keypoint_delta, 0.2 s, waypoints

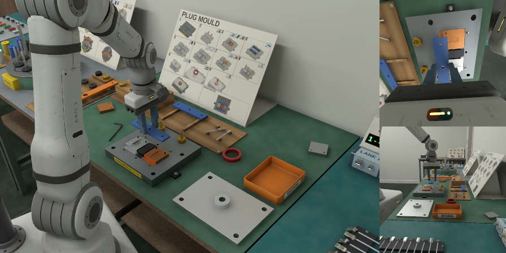R -142 640 948, 1 100 0, -70 1 -72, 32. Camera 729, -2 56 83, 100 4 0

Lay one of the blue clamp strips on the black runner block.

R471510453478501477522500523
